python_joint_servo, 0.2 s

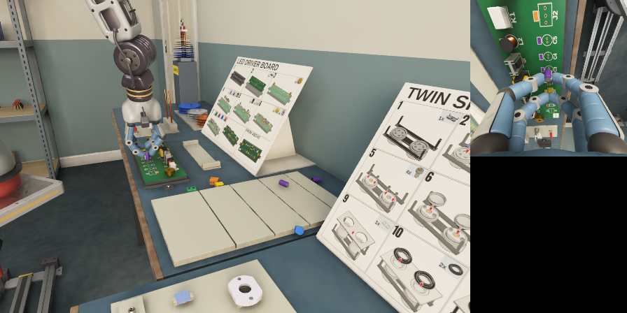R joints 42 19 140 37 24 153, 609 -193 52, 19 16 -97, -67 74 -1, 7, tips 18 -12 146, 18 11 146, -18 5 145, -18 -5 145. Torso joints 361. Base. Camera -45 -692 339, 87 32 -37, 35 -94 0
arm.servo_j([0.725, 0.323, 2.437, 0.639, 0.417, 2.664])
arm.gripper.move(0.007)
arm.move_thumb(0.018, -0.012, 0.146)
arm.move_index(0.018, 0.011, 0.146)
arm.move_middle(-0.018, 0.005, 0.145)
arm.move_ring(-0.018, -0.005, 0.145)
torso.move(0.361)
base.move(0.000, 0.000, 0.000)

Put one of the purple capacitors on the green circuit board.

arm.servo_j([0.725, 0.331, 2.438, 0.652, 0.409, 2.649])
arm.gripper.move(0.000)
arm.move_thumb(0.018, 0.002, 0.139)
arm.move_index(0.018, -0.010, 0.136)
arm.move_middle(-0.018, -0.012, 0.135)
arm.move_ring(-0.018, 0.013, 0.135)
